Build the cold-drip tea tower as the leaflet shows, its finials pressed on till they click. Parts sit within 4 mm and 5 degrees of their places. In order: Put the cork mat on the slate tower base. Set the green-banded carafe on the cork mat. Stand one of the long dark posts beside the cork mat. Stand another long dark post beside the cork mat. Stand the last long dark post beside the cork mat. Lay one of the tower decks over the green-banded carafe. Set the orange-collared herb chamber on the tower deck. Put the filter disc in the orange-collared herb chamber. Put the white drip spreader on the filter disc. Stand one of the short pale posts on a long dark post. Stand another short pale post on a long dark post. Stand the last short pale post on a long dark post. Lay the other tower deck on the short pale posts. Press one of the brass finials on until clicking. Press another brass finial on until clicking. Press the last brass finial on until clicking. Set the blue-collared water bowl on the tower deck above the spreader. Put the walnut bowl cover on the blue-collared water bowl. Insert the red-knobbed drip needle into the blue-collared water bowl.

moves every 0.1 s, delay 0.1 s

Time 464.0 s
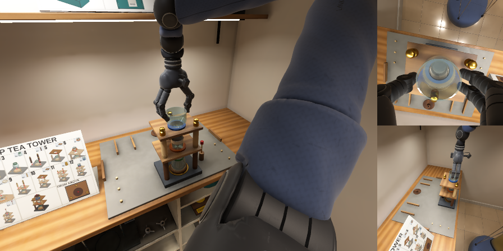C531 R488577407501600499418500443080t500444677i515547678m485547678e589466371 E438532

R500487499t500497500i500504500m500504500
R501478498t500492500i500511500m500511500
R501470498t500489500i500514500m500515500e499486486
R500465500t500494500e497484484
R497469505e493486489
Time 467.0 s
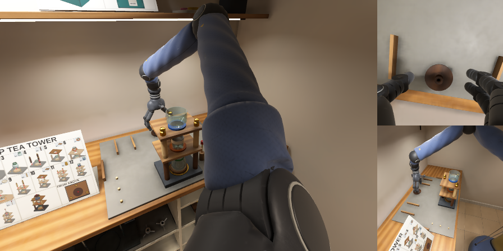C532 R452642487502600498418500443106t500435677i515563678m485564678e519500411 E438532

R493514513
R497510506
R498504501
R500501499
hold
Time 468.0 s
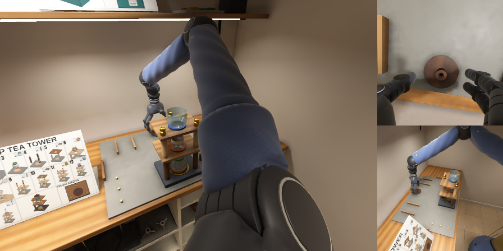C532 R449650492501600500417501444093t500442677i515557678m485558678e512508414 E438532

R501506498t500504500i500488500m500488500
R501505499t500503500i500488500m500488500
R500504499t500505500i500488500m500488500
R500503498t500511500i500488500m500488500
R500502498t500512500i500488500m500488500
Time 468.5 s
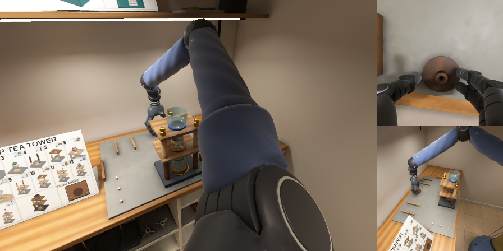C532 R449655492500600500417500444067t500451677i515541678m485541678e512510415 E438532

R500501498t500512500i500487500m500488500
Rt500512500i500487500m500487500
Rt500512500i500487500m500487500
Rt500512500i500489500m500488500
Rt500512500i500494500m500494500
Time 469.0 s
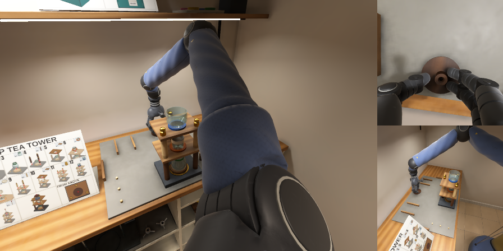C532 R449656492500600500417500443030t500470677i515522679m485523679e512511415 E438532

Rt500502499i500498499m500498499
Rt500505498i500494498m500494498
Rt500503499i500497499m500497499
Rt500508498i500494498m500494498
R501496499t500512496i500493497m500492497
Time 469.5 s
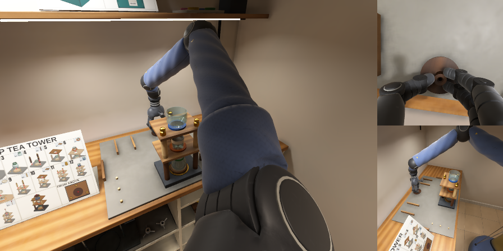C532 R449656492500600500417500444016t500477676i515516678m485517678e512511415 E438532

R502491497t500513496i500491497m500490497
R505483495t500511496
R513475488
R521470482m500490496
R524467478e533485495
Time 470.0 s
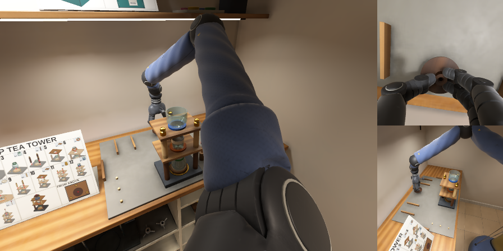C532 R453648489500600500417500444013t500480676i515514677m485516678e517506413 E438532

R523465477e532486494
R522465477e530486493
R520465476
R520464475
R519463475
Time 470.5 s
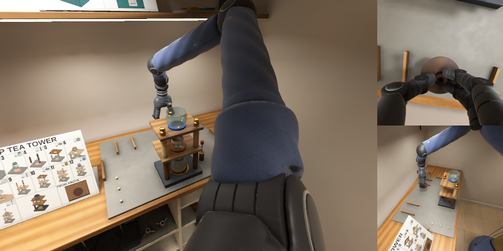C532 R464630477499600501417500444013t500480676i515514677m485516678e539496409 E438532

R518461474
R518460473
R518459472
R517458471
R516457471e517478481
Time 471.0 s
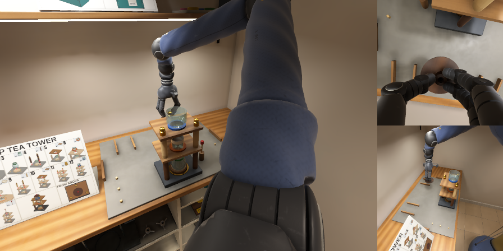C531 R474610463499600501417500444013t500480676i515514677m485516678e557486400 E438532

R515456470
R514456469
R513456469
R512457470499499499500
R511457469
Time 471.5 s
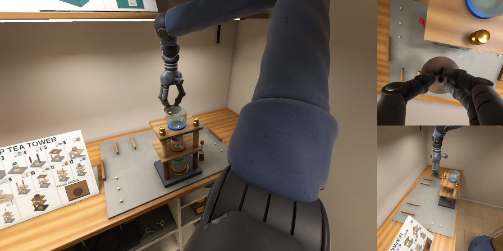C531 R481587448499600501417500444013t500480676i515514677m485516678e571474388 E438532

R510457468
R509456467
R509457466
R508458466
R507460465e505476471
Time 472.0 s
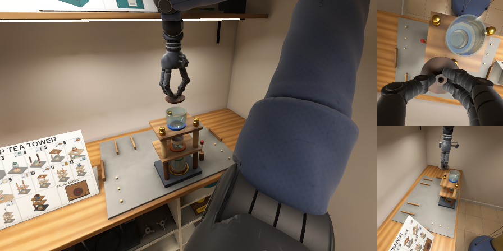C531 R487565431500600501418500443013t500480676i515514677m485516678e580463374 E438532

R504464464e502473468
R503470464
R502481467
R501493472
R500507478
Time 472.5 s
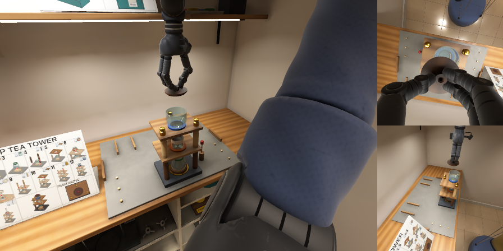C531 R489551414500600501418500443013t500480676i515514677m485516678e586453360 E438532

R499519483
R499526489
R499526493
R500520496
R501513497i500494498m500489496
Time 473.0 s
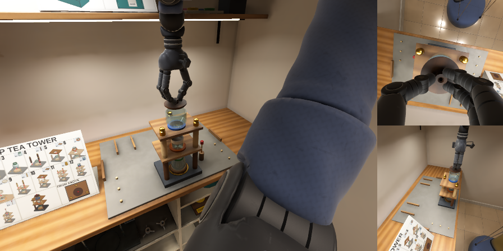C531 R488563407500600500418500443013t500480676i515514677m485516678e589459363 E438532

R501505497
hold
hold
hold
R500499499
R501500500
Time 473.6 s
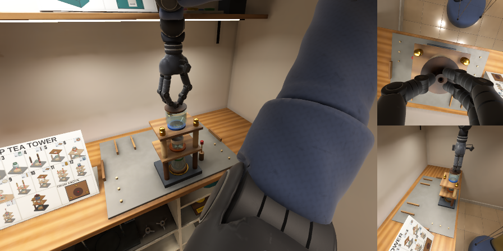C531 R489565407500600500418500443013t500480676i515514677m485516678e590461365 E438532

R501501500499500501500
R501502499
R501503499499500501500
R500504499499500501500
R500504499
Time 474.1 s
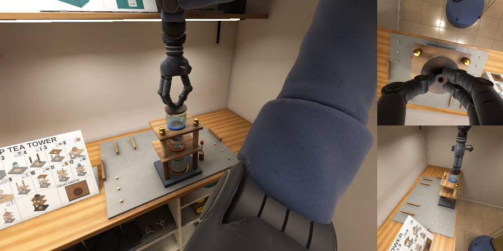C531 R489567408499600498418498443013t500480676i515514677m485516678e591463366 E438532

R501503498500500501500
R501502498
R500501498
R500501498
hold
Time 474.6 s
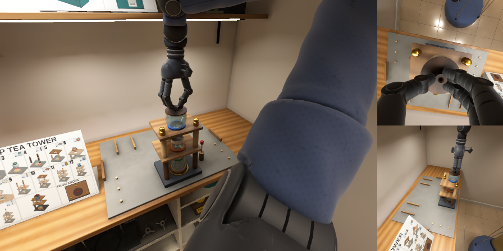C531 R489569408498600498418497443013t500480676i515514677m485516678e592465368 E438532

hold
R500500498
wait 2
Rt500509497m500490496
R501499498t500504499i500497499m500495498
R501498498t500499500i500501500m500500501
Rt500498500i500502500m500502500
R500495498t500498500i500503500m500503500
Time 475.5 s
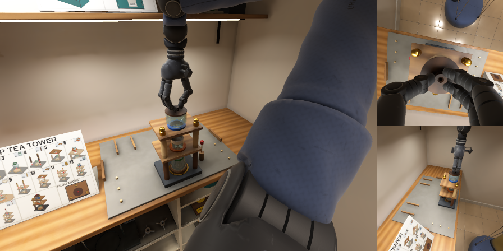C531 R489570408498600498418497443015t500478676i515515677m485517678e592465368 E438532

R500487498t500497500i500504500m500504500
R501476499t500491500i500512500m500511500e498488489
R505464502t500490500i500514500m500513500
R510455505
R518453511500497500500i500507501
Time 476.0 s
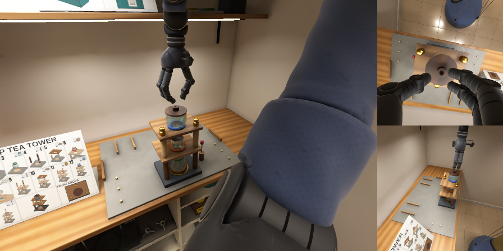C531 R490558408498600498418497443036t500469676i515527677m485528678e592460362 E438532

R525458517500493499500
R529470520500490499500
R530483521500487499500t500499501
R529499521501485499500
R526512518501484499500
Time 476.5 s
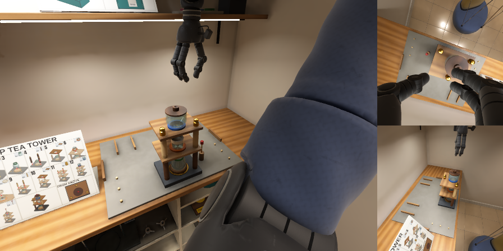C531 R504542420498600497429496430043t500466676i515532678m485532678e592451350 E438532

R521522514501483499500e504505503
R516527510501482499500
R512529506502482499500
R509529505502482499500
R508529504501482500500
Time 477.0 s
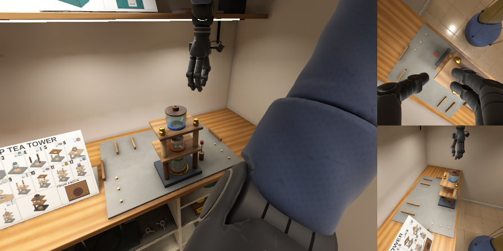C531 R513556427500600498456498410043t500466677i515532678m485532678e594453351 E438532

R506530503501482500500
R506531502501482500500
R505530501501482500500
R504531500501482500500
R503533501502482500500
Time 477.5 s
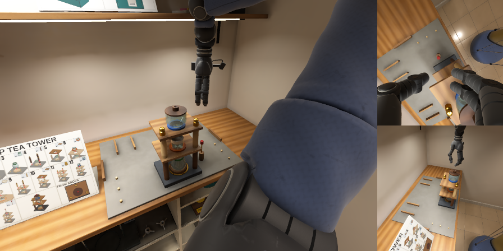C531 R516573429501600498490498401043t500466677i515532678m485532678e597459357 E438532

R503535501502481500500
R503538500501481500500
R503544500501483500500
R502548500501484500500
R501550500501488500500e499522523
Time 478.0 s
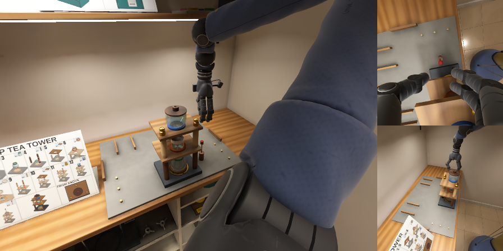C531 R518596430501600500524500403043t500466677i515532678m485532678e598467365 E438532

R502548500501493500500e499522522
R502542498e500522520
R500533498501499501500
R500523498
R501515498
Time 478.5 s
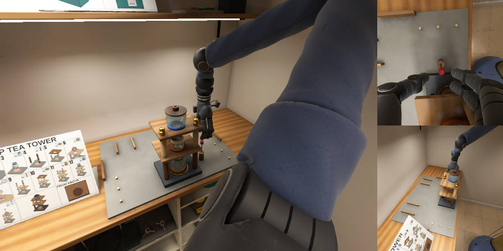C531 R518620430500600500534500406043t500466677i515532678m485532678e597478375 E438532

R500507498
hold
hold
hold
R500501499t500506500i500494500m500495500
R500505500499500500500
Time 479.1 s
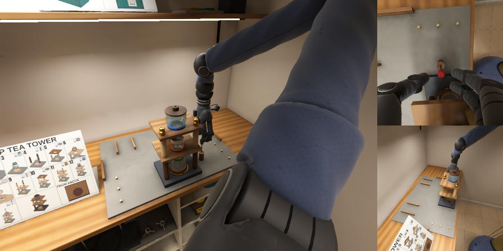C531 R518623430500600501534501406043t500466677i515532678m485532678e597480377 E438532

R500507500t500506500i500494500m500495500
R500507499t500506500i500494500m500495500
R500506498t500506500i500494500m500495500
R500506498500500500500t500506500i500494500m500495500
R500506499t500506500i500494500m500495500
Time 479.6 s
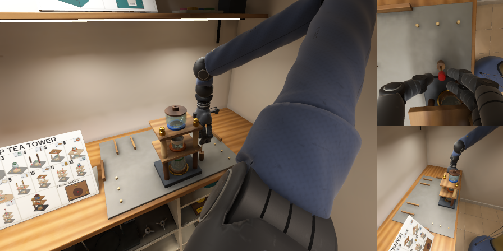C531 R518627430500600500534500406025t500476677i515522678m485524678e597483379 E438532

R500505499t500506500i500494500m500495500
R501503499t500506500i500494500m500495500
R501502498t500506500i500494500m500495500
Rm500495500
Rm500495500
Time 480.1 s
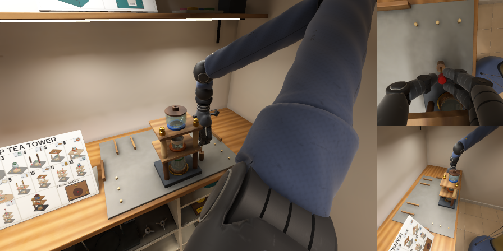C531 R518630430500600499534499406008t500485677i515514679m485517678e596485381 E438532

R500498499t500503499i500498499m500499500
Rt500506497i500495498m500497498
Rt500508497i500494498m500496498
Rt500506497i500496498m500497498
Rt500507497i500495497m500496498
hold
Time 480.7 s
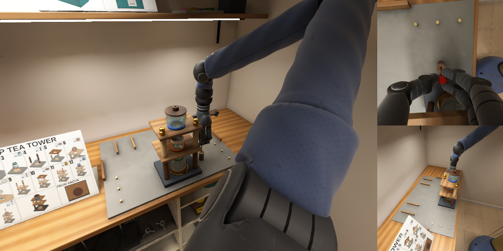C531 R518630430501600499534499406005t500487676i515513678m485515678e596485381 E438532

Rt500507497i500493497m500495498
Rt500508497
R500497499m500494498
R500490499i500492498
R501481498
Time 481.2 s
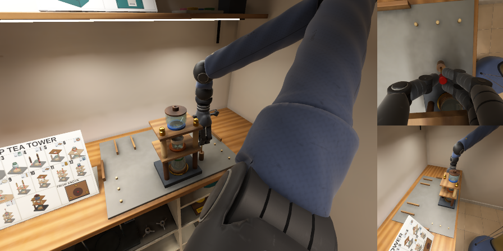C531 R518630430500600499534499406004t500487676i515513677m485515677e596485381 E438532

R501468498
R500457498
R500450498
R500447498499501500500
R499445498499504500500t500507497i500493497m500496499
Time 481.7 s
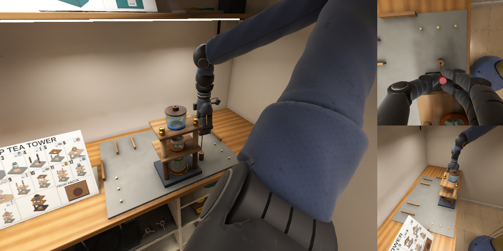C531 R518612430500600500534500406004t500487676i515512678m485515677e598475372 E438532

R499446498500508500500
R498449498500513500500i500494497
R497452497499517500500
R496457496499518500500
R496462496500518500500
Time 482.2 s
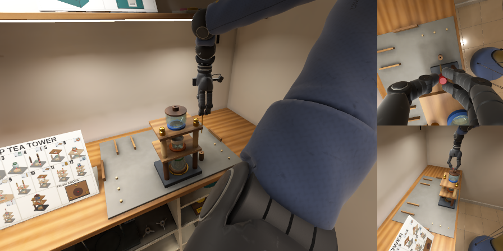C531 R517584430500600499515499401004t500487676i515513678m485515677e598464361 E438532

R496465495500517500500
R496467495499517500500t500508496i500492497m500495498
R496468494499518500500e493489493
R495469494500518500500t500508497m500494498
R494469493500518500500
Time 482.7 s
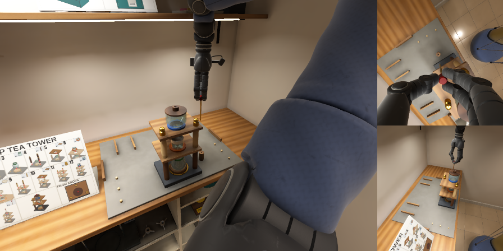C531 R515566428500600499481499402004t500488676i515513678m485515677e596457354 E438532

R492469493499518500500
R491469492499518500500
R490468491500518500500
R488467488500517500500
R484466485500517500500
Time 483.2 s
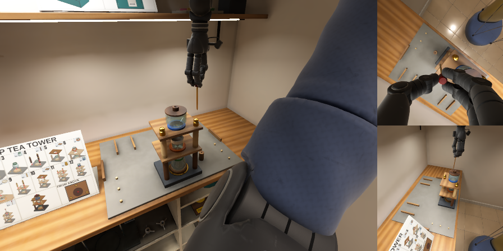C531 R510549424500600499449499414004t500487676i515513678m485515677e593452350 E438532

R478464481500517500500
R473465477499515500500
R471473476499510500500
R471483477500505500500
R476496480
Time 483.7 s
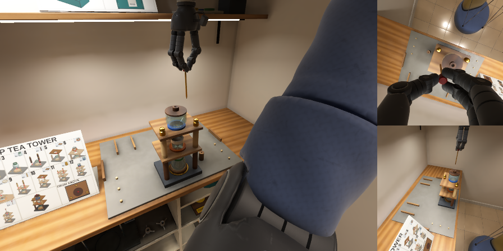C531 R497532415500600500427500432004t500487676i515513678m485515677e586444346 E438532

R483505485499500501500
R491511491499500501500
R497512496
R500507497
hold
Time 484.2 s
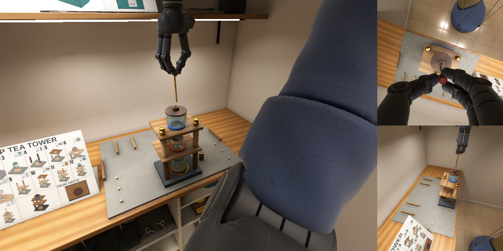C531 R489535408500600499426500433004t500487676i515513678m485515677e584445349 E438532

hold
R500498498
hold
R501500499500500501500
R501501499
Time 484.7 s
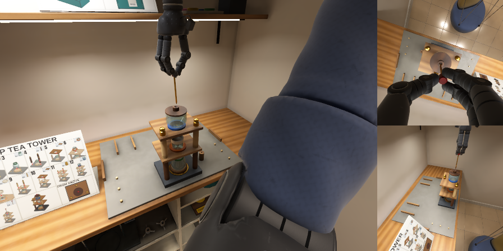C531 R489535408500600499426499433004t500487676i515513678m485515677e585446349 E438532

R501502498500500502500
R500503498
R501504498499500501500e505505504
R501504498499500501500
R500504498500500501500
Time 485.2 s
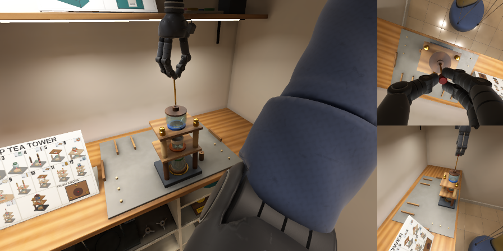C531 R489538408497600498426497433004t500487676i515513678m485515677e587449351 E438532

R500504498
R501504499
R501504499
R500503498
R500502498
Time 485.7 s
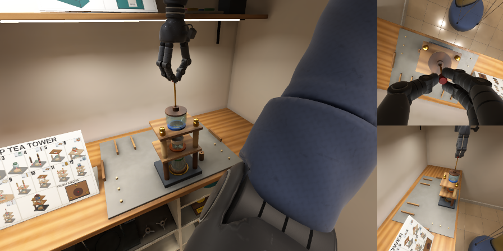C531 R489541408497600498426496433004t500487676i515513678m485515677e589451353 E438532

hold
hold
hold
R501505498
R501512498
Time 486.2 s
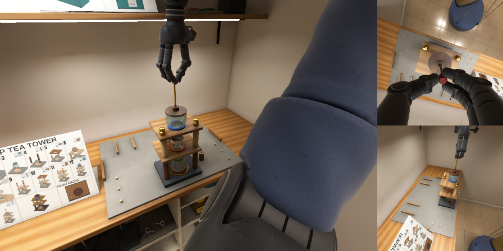C531 R489542408496600498426496433004t500487676i515513678m485515677e589451353 E438532

R501518498
R500521498
R500522497
R500522497
R501521498
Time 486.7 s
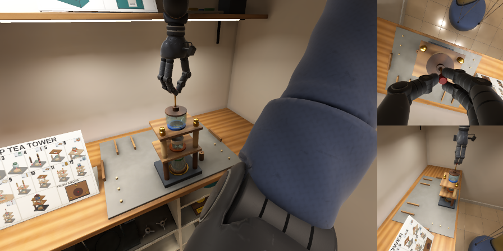C531 R489554408497600498426496433004t500487676i515513678m485515677e592457359 E438532

R501520498
R500517498
R500513498
R501509498
R501506498
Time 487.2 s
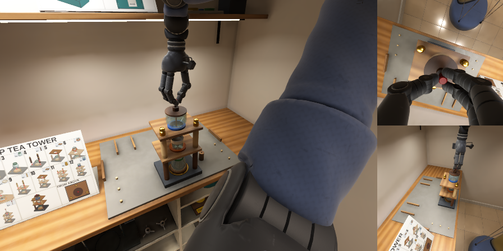C531 R489564408497600498426496433004t500487676i515513678m485515677e593463364 E438532

R500502498
hold
hold
hold
Rt500504499i500496499m500498499
R501497498t500499500i500499500m500499500
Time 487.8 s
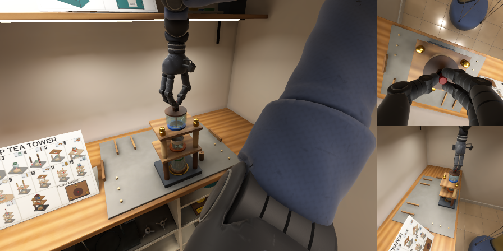C531 R489565408497600498426496433004t500487676i515513678m485515677e593464365 E438532

R501496498t500499500i500502500m500502500
R500495498t500497500i500503500m500503500
R500487498t500497500i500504500m500504500
R501479498t500491500i500509500m500509500e497490490
R502474498t500484500i500517500m500517500
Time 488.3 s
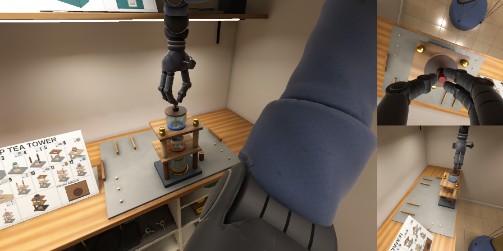C531 R489561408496600498426496433011t500484677i515516678m485518678e593462364 E438532

R505474498t500477500i500522500m500523501
R513483499500500499500t500481500i500518500m500517501
R522495499500500498500i500511500m500509500
R533504500
R542506499501500499500
